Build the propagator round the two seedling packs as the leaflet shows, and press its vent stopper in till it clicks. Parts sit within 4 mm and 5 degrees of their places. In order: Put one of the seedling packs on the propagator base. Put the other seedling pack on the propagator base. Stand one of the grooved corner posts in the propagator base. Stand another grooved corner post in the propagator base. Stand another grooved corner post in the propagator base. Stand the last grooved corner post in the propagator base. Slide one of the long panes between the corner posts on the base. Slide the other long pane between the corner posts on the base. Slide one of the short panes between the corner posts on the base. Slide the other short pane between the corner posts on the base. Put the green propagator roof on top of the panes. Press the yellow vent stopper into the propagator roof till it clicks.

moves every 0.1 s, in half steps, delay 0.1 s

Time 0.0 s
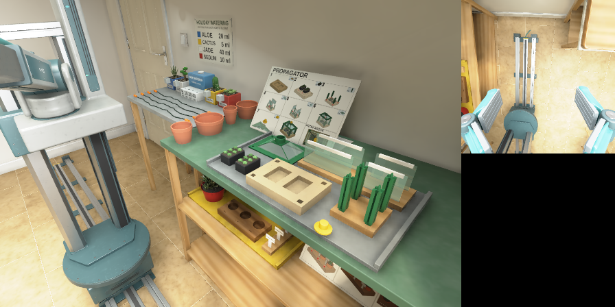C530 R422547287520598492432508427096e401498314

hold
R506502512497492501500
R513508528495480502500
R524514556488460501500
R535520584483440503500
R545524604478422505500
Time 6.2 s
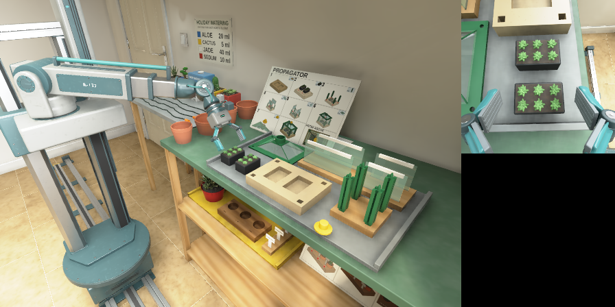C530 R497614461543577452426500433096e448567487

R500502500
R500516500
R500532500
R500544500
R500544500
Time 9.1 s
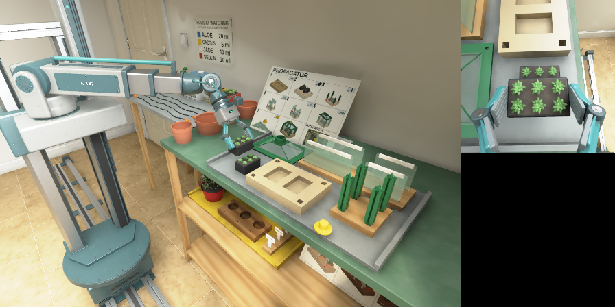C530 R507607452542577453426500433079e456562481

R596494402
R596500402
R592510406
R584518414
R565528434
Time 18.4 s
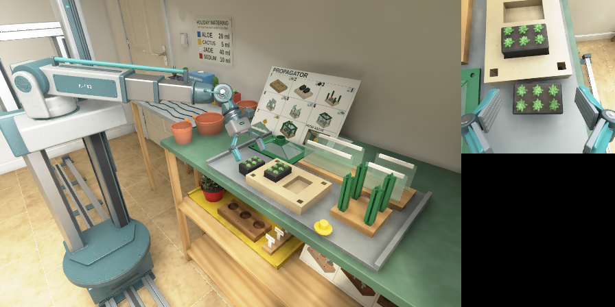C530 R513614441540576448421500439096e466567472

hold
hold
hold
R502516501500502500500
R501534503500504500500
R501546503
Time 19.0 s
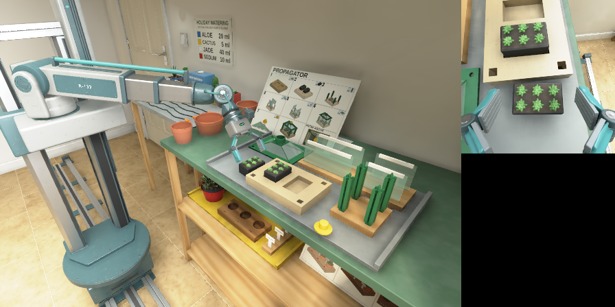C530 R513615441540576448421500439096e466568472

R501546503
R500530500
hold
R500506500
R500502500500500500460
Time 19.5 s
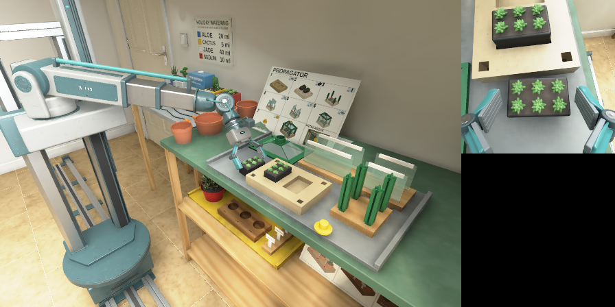C530 R514622441539576448420500440096e467575473

R500500500500500500460
R500500500500500500460
R500500500500500500460
R500500500500500500460
R500500500500500500490
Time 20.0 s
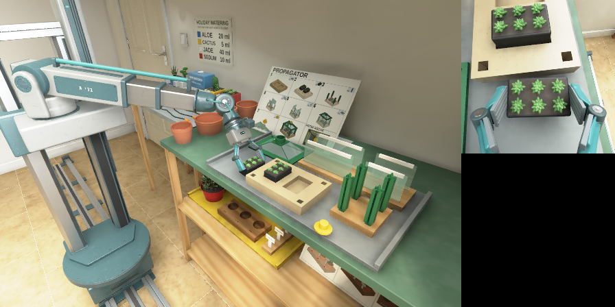C530 R514622441539576448420500440080e467575473

R500500500500500500490
R500500500500500500490
hold
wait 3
R500480500
R501458498
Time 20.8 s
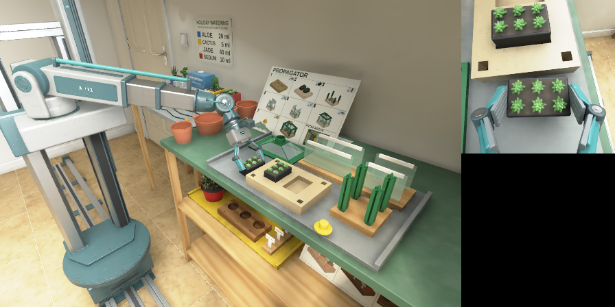C530 R514622441539576448420500440079e467575473

R507428495
R514410485500498500500
R537406465500496500500
R559418442500494500500
R581442424498494499500
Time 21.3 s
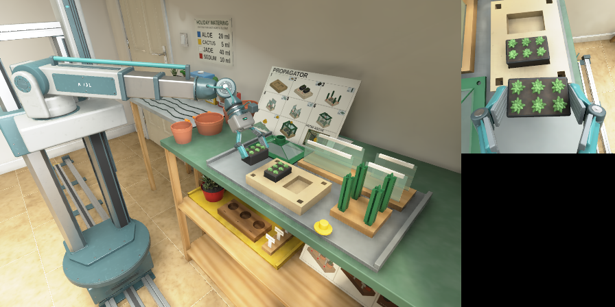C530 R517607438540576449421500439079e469563471

R593466409498494499500
R599486405498494499500
R598504403500494500500
R592524411500494500500
R580542421500494500500
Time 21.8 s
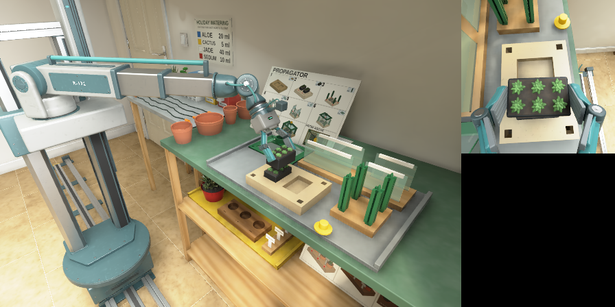C530 R536602419542576450424499436079e486557455

R558550444
R534548465
R514534485
R505518494
R501506498
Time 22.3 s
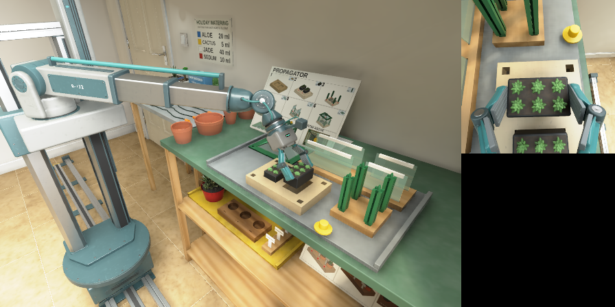C530 R546611410543576451425499434079e497565444

hold
hold
hold
R500510500500498500500
R500520500
R500528500
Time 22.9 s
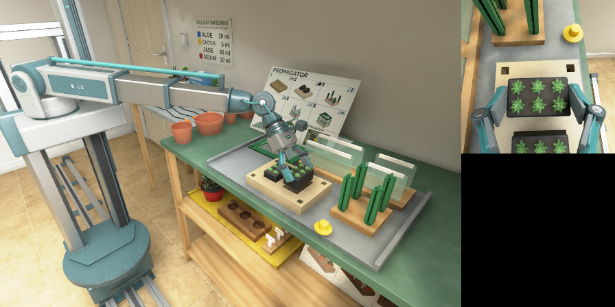C530 R546612410543576451425499434079e497566444

R500530500
R500530500
R500526500
hold
hold
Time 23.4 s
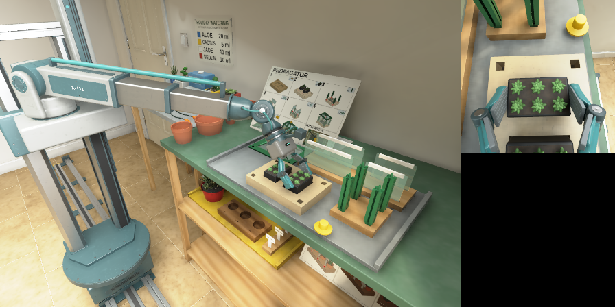C530 R546618410543576451426499433079e497572443

hold
R500502500500500500513
hold
hold
hold
hold
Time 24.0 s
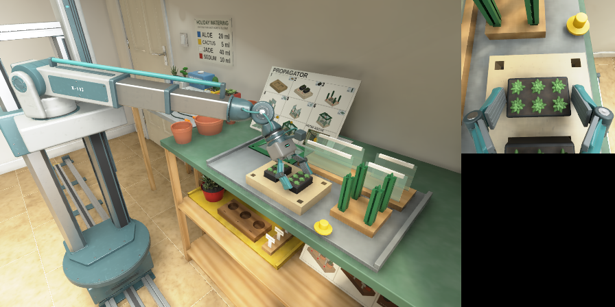C530 R546619410543576451426500433092e497572443

hold
R500498500
R500484500
R499468502500500500485
R499442502
R500418500500500500460
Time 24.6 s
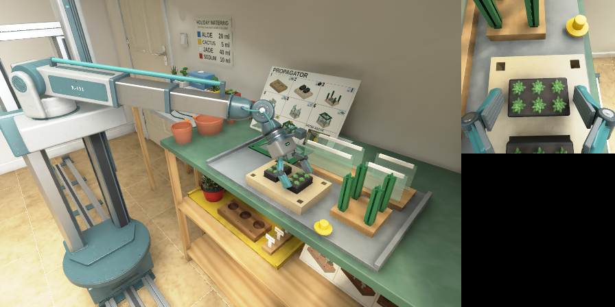C530 R546617410543576451426500433092e497571443

R503400499500500500465
R503390499502500501470
R505392498
R508398497
R510418498
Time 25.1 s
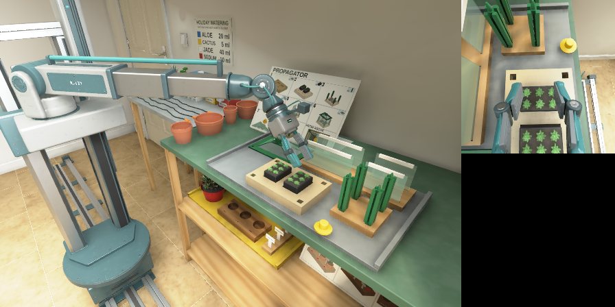C530 R546597410543576452426500433044e498553443

R510440498
R507466499
R504484500
hold
hold
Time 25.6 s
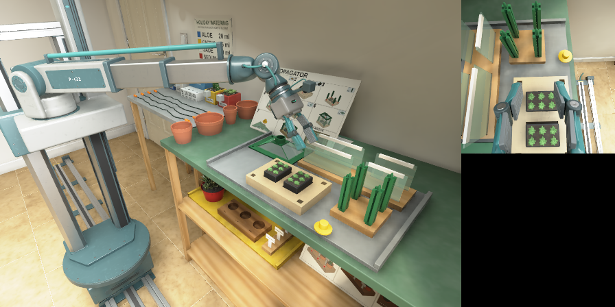C530 R548585409543576452426500433044e499543443

hold
B501500500
B509500500
B523500500
B539500499
B550500499
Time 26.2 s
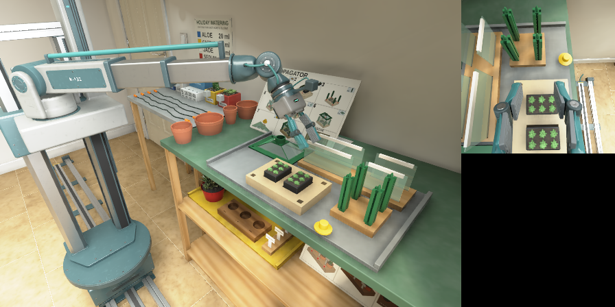C530 R550584407543576452426500433044e502543440

B554500500
B552500500
B545500499
B532500499
B515500500
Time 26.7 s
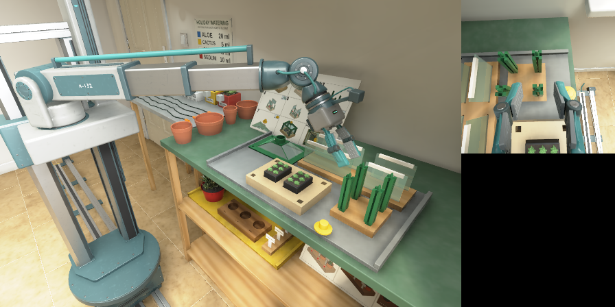C530 R569585385543576452425500433044e520543419

hold
hold
hold
hold
hold
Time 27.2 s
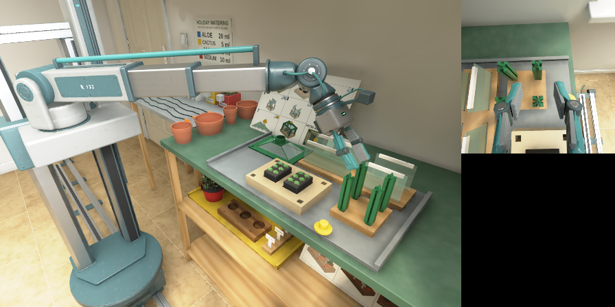C530 R571585383543576452425500433044e522543416

hold
R501522503
R499544506
R499570506
R500584504
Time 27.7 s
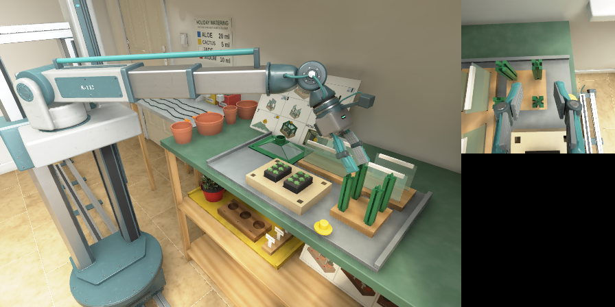C530 R571588383543576452425500433044e523545416

R499584502502500501500
R500572500
R500546500
hold
hold
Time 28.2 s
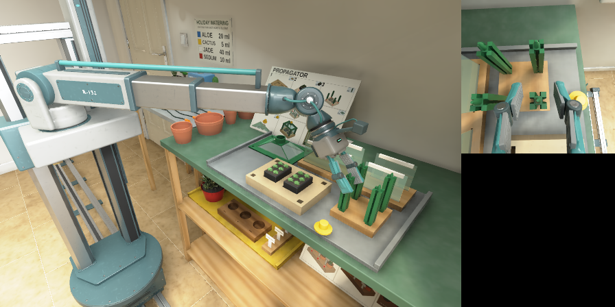C530 R571603383543577452425500433044e523558416

R500502500500500500460
R500500500500500500460
R500500500500500500460
hold
R500500500500500500461
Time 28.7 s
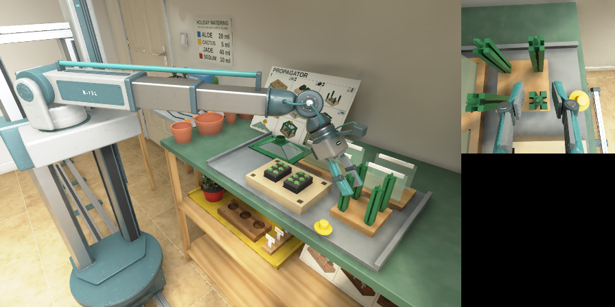C530 R571604383543577452425500433033e523559416

hold
hold
hold
hold
hold
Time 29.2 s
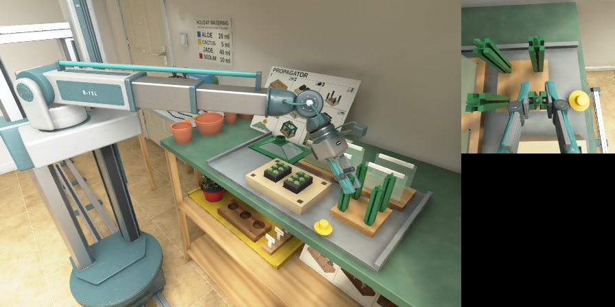C530 R571604383543577452425500433019e523559416

R500480500
R500456500
R494426504
R484410510
R459412529
R430430548
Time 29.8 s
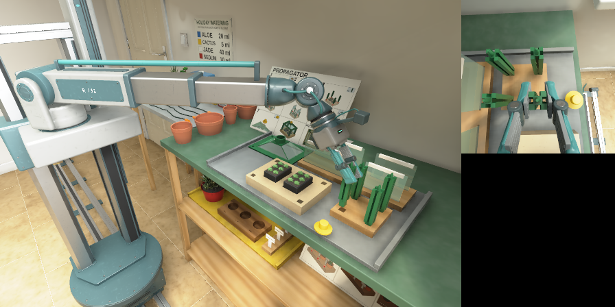C530 R571594384543577452425500433019e522550417

R406456566
R391480574
R387492579
R384498580
R383500581
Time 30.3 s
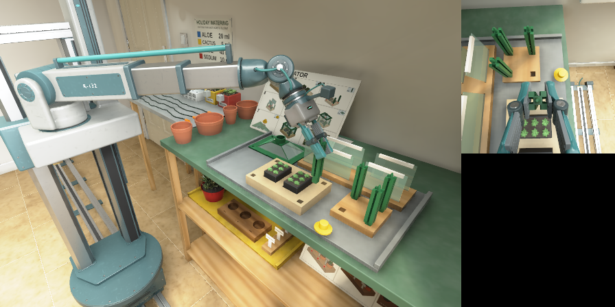C530 R552585397543577452425500433019e503543429

R383500581
R383502581
R384504580
R391516574
R404530565
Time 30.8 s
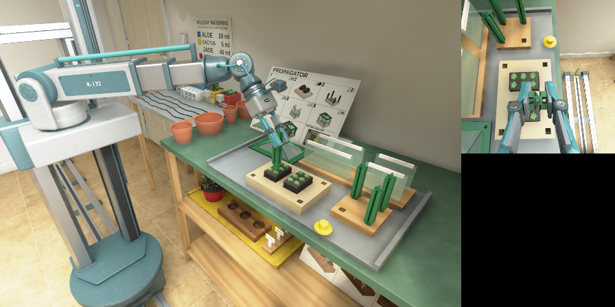C530 R528585414543577452425500433019e479543444

R433544548
R460548527
R483536512
hold
hold
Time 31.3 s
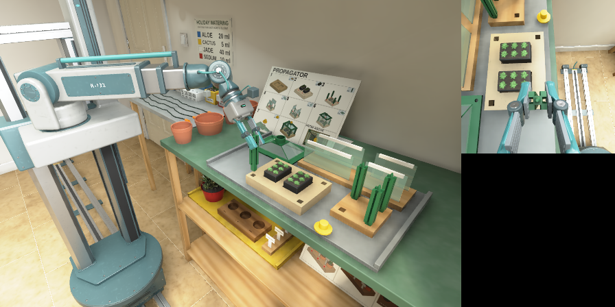C530 R515592423543577452425500433019e465549451

hold
hold
R500512500
R500524500500502500500
R500536500
R500540500
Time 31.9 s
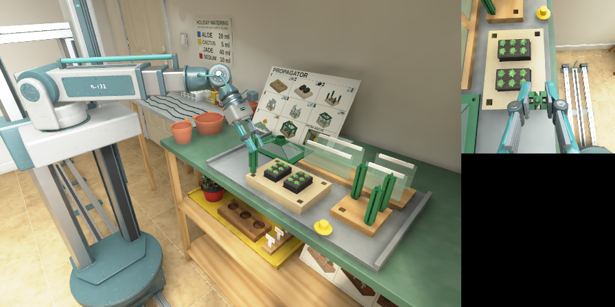C530 R514595423543577452425500434019e465551452

R500538500
R500532500
R500522500
hold
hold
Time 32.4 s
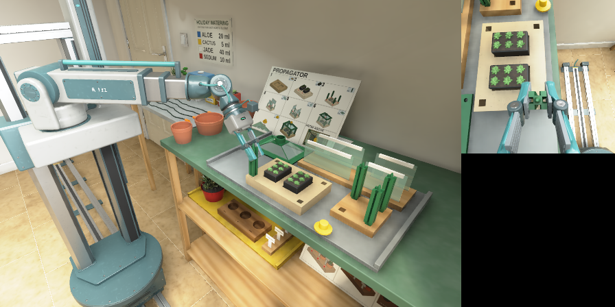C530 R514602423542577452425500434019e465557452

hold
R500502500500500500519
hold
hold
hold
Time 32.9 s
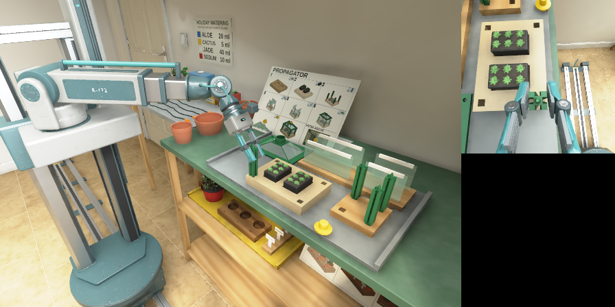C530 R514603423542577452425500434029e465558452

hold
hold
R500488500
R500470500
R505446498
R519422493
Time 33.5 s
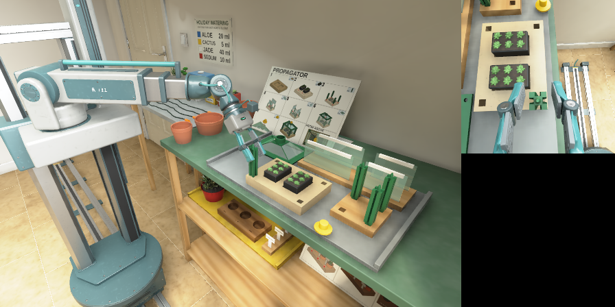C530 R514601423542577452425500434038e465556452

R544422481
R580438467
R608462456500500500503
R624478451
R627488448498500499504
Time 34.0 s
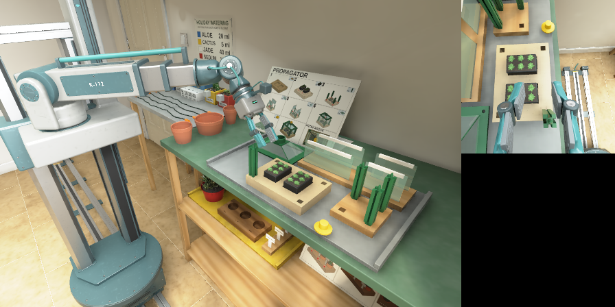C530 R525588419542577452425500434038e476545448

R629494449
R628498451
R629500449499498497500
R627500448
R627500448
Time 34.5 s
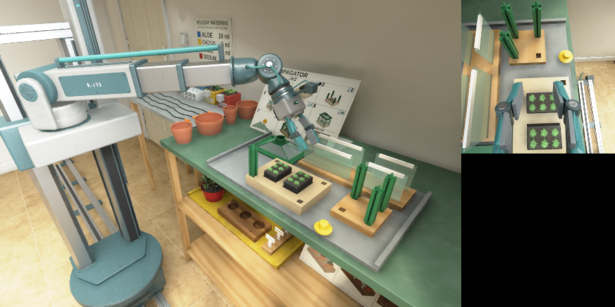C530 R552586408542577452425500434042e503544439

R626502450498500499503
R621504452498500499503
R607506458498500499503
R583508467
R555508478
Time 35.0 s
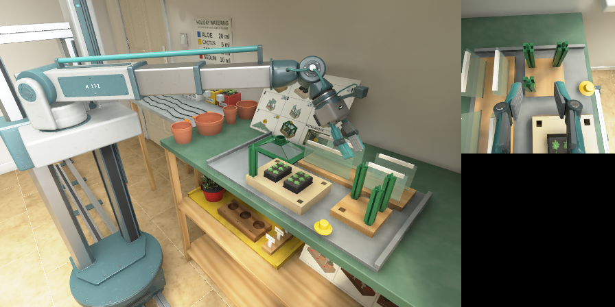C530 R577587398543576451425500434045e528545429

R530506488
hold
hold
hold
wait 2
R499518502
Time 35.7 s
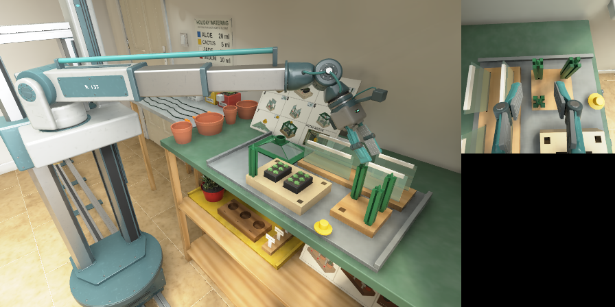C530 R585588395543576451425500434045e535546427

R497536501
R497560501
R500572500
R500570500
R500560500
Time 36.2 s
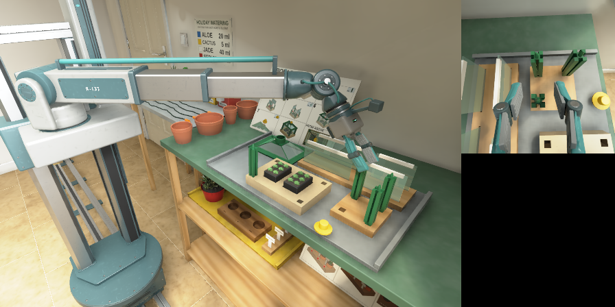C530 R584596395543576451425500434045e535553427

R500538500
hold
hold
R500500500500500500460
R500500500500500500460
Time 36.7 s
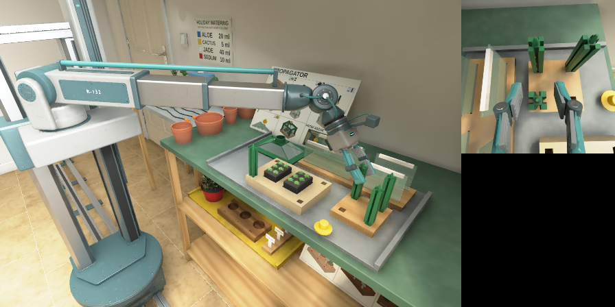C530 R584604395543576451425500434045e535560427

R500500500500500500460
R500500500500500500465
hold
hold
hold
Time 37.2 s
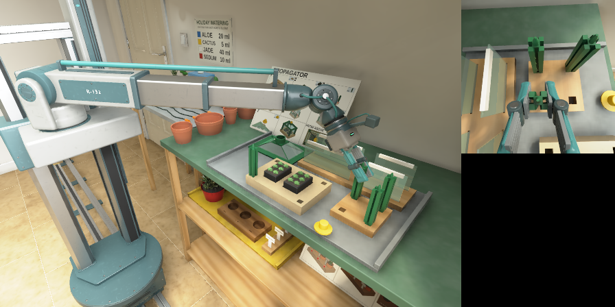C530 R584604395543576451425500434019e535560427

hold
hold
hold
R500480500
R499460502
R495432506
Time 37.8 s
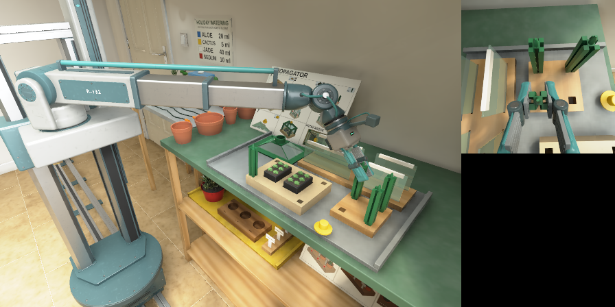C530 R584602395543576451425500434019e535559427

R486418515
R465416536
R440428560
R420452579
R410472590
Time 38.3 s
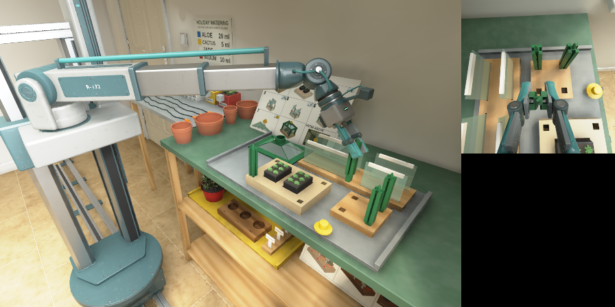C530 R578587402544576451425500433019e530546431

R407488593
R406494594
R405498596
R403502595
R405504596
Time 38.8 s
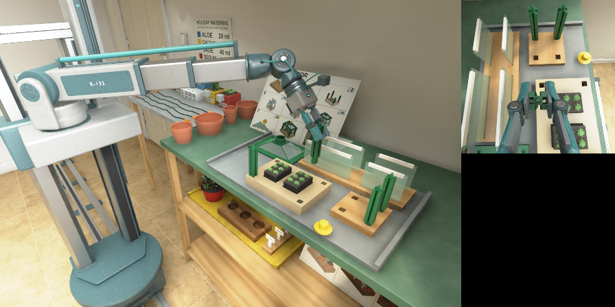C530 R558585421544575451425500433019e511543448

R406508594
R411520588
R422532580
R441542558
R463544535
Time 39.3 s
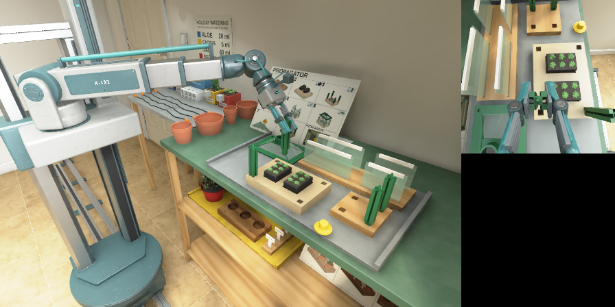C530 R540588440544575451425500434019e492546465

R483534516
R495518506
hold
hold
hold
R500512500
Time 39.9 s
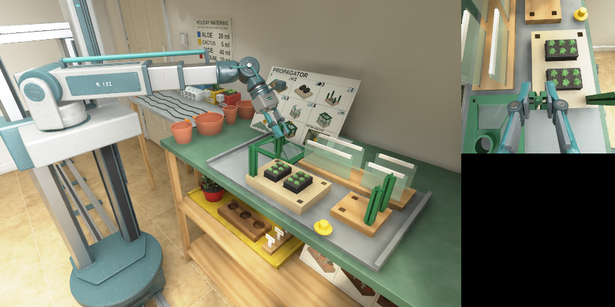C530 R537593443543576451425500434019e487550469

R500526500
R500536500
R500540500
R500538500
R500534500
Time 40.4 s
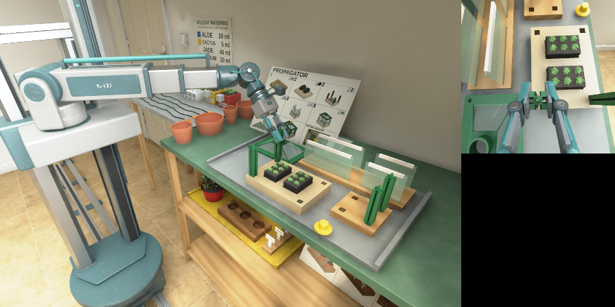C530 R537598443543576451425500434019e487555469

R500522500
hold
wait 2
R500502500
R500502500500500500519
hold
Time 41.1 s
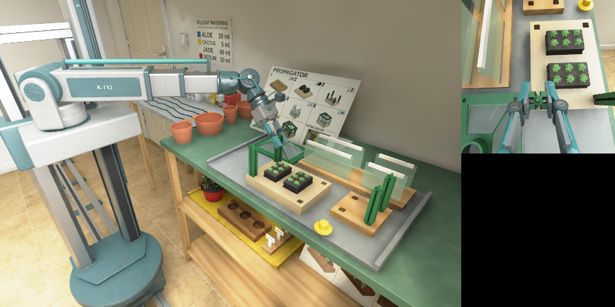C530 R537602443544575451425500433019e487558469

hold
hold
hold
hold
R500490500
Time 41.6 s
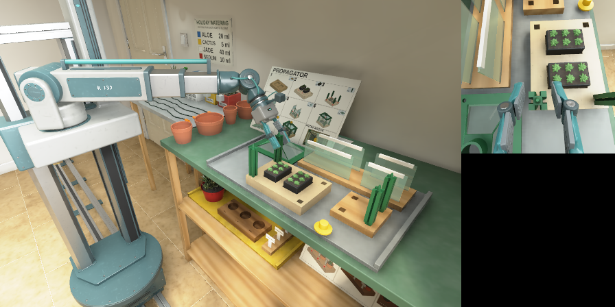C530 R537603443544575451425500433038e487558469

R500472500
R503446495
R510422485
R525420461
R545438430
